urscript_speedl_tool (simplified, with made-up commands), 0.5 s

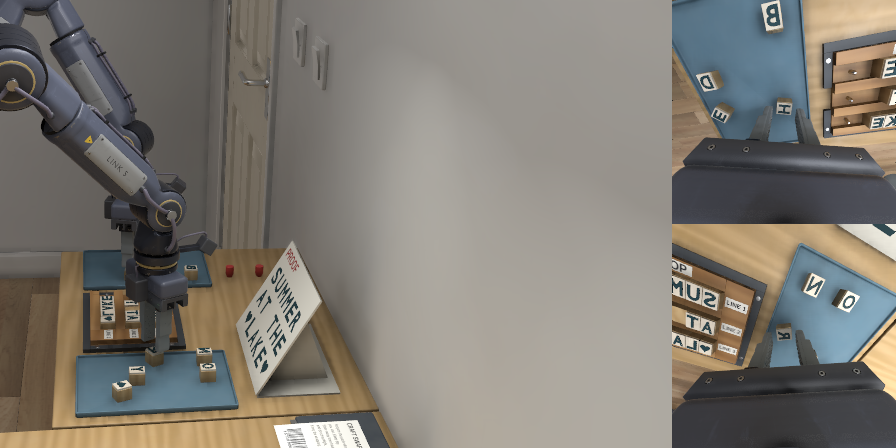R -230 748 1437, 0 100 1, 65 1 -76, 33. L -330 748 1755, 0 100 0, -3 0 -100, 33. Base. Camera 796, 3 35 94, 100 -8 0

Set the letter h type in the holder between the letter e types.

right: speedl(in_tool([0.000, 0.000, 0.000, 0.00, 0.00, 0.00]), a=5)
right: rq_move(179)
left: speedl(in_tool([0.001, 0.001, 0.035, 0.00, 0.00, 0.00]), a=5)
left: rq_move(179)
set_base([0.000, 0.000, 0.000])
